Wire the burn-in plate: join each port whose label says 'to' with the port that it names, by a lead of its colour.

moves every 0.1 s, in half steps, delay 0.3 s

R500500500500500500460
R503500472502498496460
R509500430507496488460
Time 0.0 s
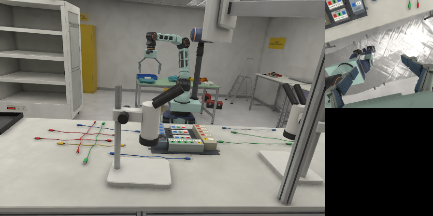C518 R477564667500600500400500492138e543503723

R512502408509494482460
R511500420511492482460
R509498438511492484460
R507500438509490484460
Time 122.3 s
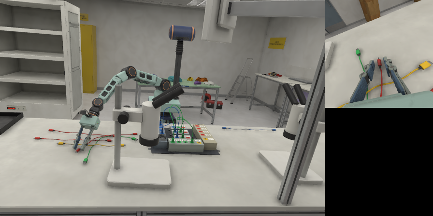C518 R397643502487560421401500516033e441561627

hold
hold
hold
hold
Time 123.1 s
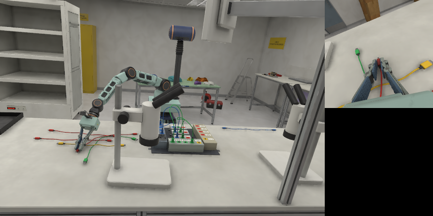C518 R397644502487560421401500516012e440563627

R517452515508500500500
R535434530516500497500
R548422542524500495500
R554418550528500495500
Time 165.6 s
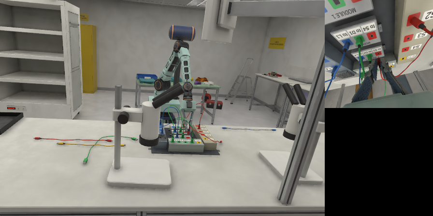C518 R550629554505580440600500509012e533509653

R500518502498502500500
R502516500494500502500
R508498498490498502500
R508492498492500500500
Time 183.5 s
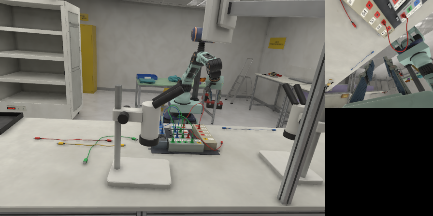C518 R589581576526581553410500544037e564526625

B520506500
hold
hold
hold
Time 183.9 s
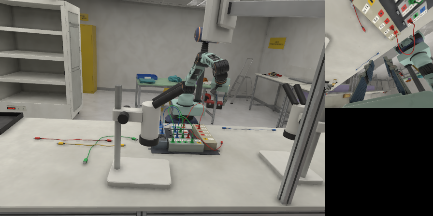C518 R595582561526581553410500544037e570526611

hold
hold
hold
R507536488500498500500
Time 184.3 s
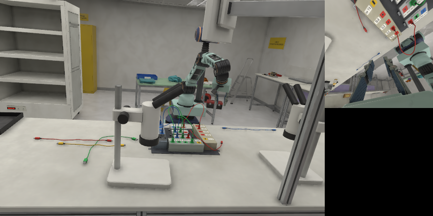C518 R595581560526581553410500544037e570526609

R515572477500496500500
R522596467500492500500
R522600467500490500500
R521600469500490500500
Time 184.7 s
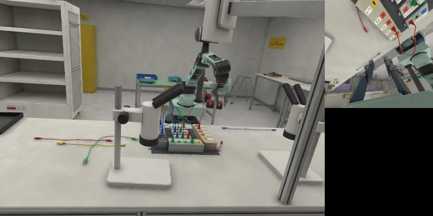C518 R596584559525581553410500543037e571527608

R519604471498488500500
R519606473498488500500
R517602475498490500500
R513592481498494500500
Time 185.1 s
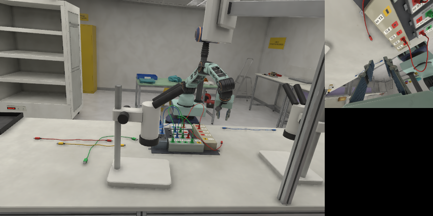C518 R600605552522580555407499537037e574540599

R509572486498496500500
R504540494
R500514498
hold
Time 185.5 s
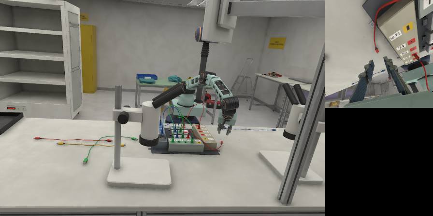C518 R604627546518581557405500530037e577555592

hold
R500500500
hold
R502506504500500500497
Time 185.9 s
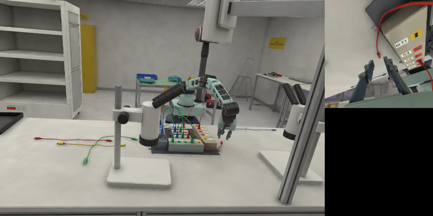C518 R605632546517581556404500529037e578558590

R503518512
R505530522500502500500
R505540526
R505542526
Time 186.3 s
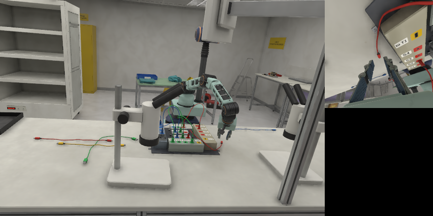C518 R605632546517581556404500529036e578558591

R505536520
R503526512
R502516504
R500508500
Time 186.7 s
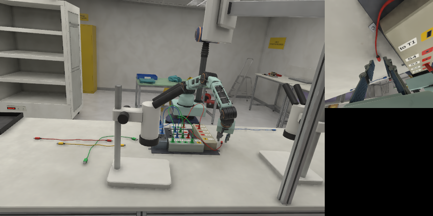C518 R606640551518581556405500530034e579554592

hold
hold
R500504500500500500490
R500504500500500500490
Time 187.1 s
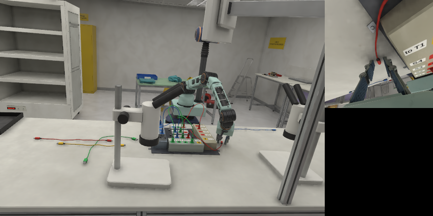C518 R606644553518581556405500530033e580554592

R500504500500500500490
R500504500500500500476
hold
hold
hold
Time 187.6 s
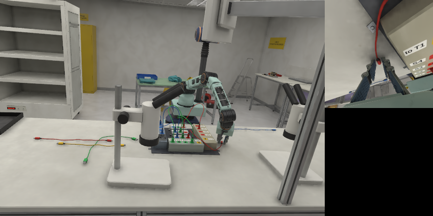C518 R606644553518581556405500530023e580554592

hold
hold
hold
R496458492498502500500
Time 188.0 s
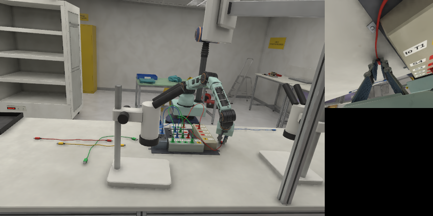C518 R606644553518581556405500530012e580554592

R493414484496506502500
R487388479486516505500
R485392479475524511500
R485396479469530517500
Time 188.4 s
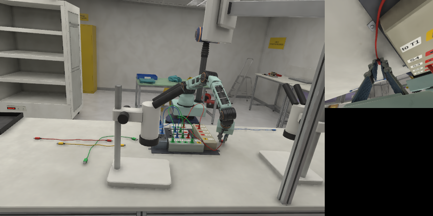C518 R606638552518582555405500531012e579553593

R487400479465536520500e512400587
R489406479463536524500
R487406481463538528500
R485408485465538530500
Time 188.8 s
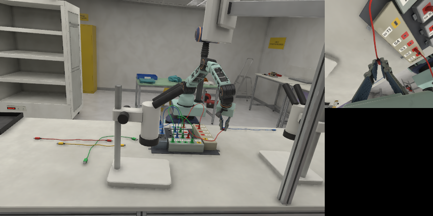C518 R603616548519592535413500549012e577533604

R482410489468536533500
R474420503470536535500
R463440522472538537500
R458476548476538539500
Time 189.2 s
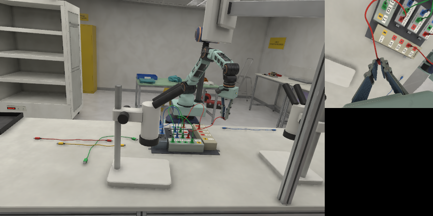C518 R599596544505600504431500572012e581517624

R459512566480538541500
R465534574482538543500
R468544577486538545500
R470548579488538545500
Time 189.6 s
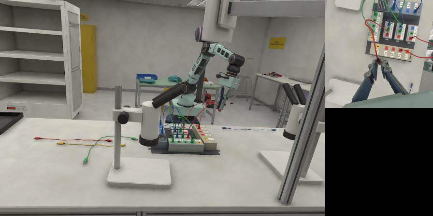C518 R591587551476596487454500589012e584509640

R470552579490536548500
R470556581494526546500
R470562583496518544500
R470574581496510534500
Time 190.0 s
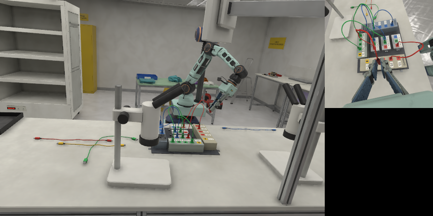C518 R584596567443582488480500598012e590508650

R471584575499506524500
R480586549500502510500
R489582526
R496550508
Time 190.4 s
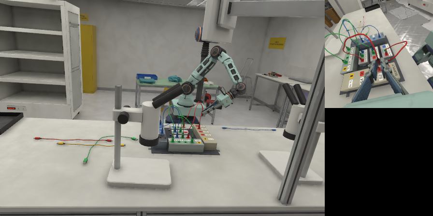C518 R578611585421561493491500600012e604514652

hold
R500500500
R500500500500500500500
R502500500
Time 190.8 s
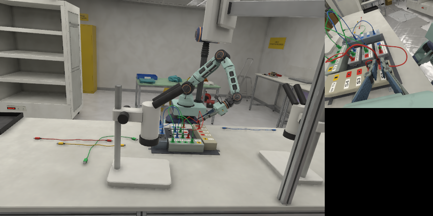C518 R575624590419558494492500600012e612520651

R502500500
R500504500
R498510500
R498512500
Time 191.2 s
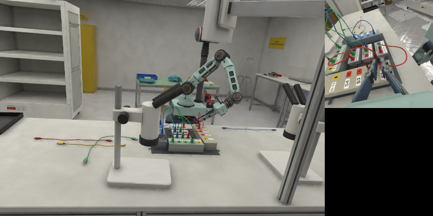C518 R576624590419559494492499600012e612520650

R498512502
R498512502500498502500
R498510500
R500510500500500500500
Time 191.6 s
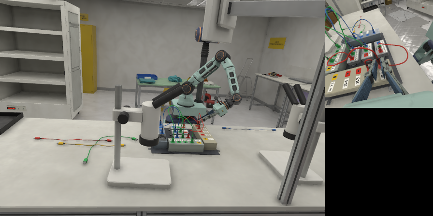C518 R575626590419559494492500600012e613521650

R500510500
R500510500
R500512500
R500514500
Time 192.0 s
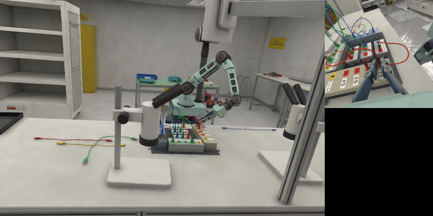C518 R575629590419558493491499600012e614523649

R500516500
R500516500
R500520500
R500524500
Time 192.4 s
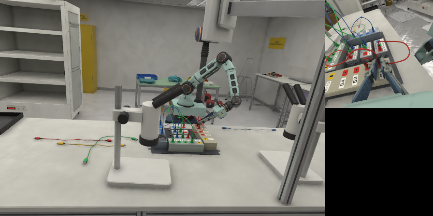C518 R575630590418557493491500600012e616524649

R500526500
R500500498500500500500
R500500500502500494500
hold
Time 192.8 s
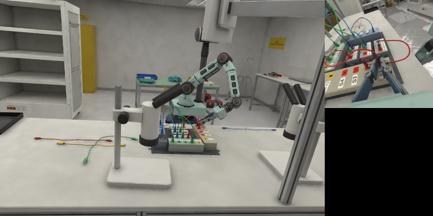C518 R575631590417556493491500600012e617525648

hold
hold
R498502500500500500500
hold
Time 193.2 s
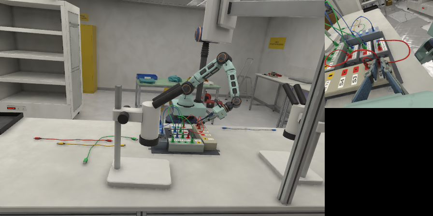C518 R575631590418557493491499600012e616525649

R498504502500500498500
R498508502
R498514502
R498518502
R498522500502500496500
